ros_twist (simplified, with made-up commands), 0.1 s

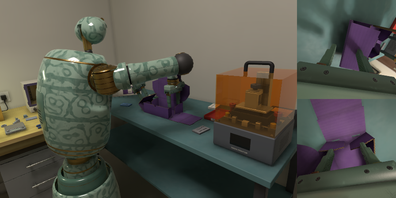R 558 -124 77, 0 -1 -100, -99 -13 0, 69. L 520 133 69, 10 -61 -79, 12 -78 62, 54. Base. Camera -166 -934 435, 53 80 -28, 82 -57 -7

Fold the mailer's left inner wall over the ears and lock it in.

right_twist: {linear: {x: 0.000, y: 0.000, z: 0.000}, angular: {x: 0.00, y: 0.00, z: 0.00}}
right_gripper: {position: 0.069}
left_twist: {linear: {x: 0.013, y: -0.103, z: 0.004}, angular: {x: 0.50, y: 0.05, z: 0.01}}
left_gripper: {position: 0.038}
cmd_vel: {linear: {x: 0.000, y: 0.000}, angular: {z: 0.00}}
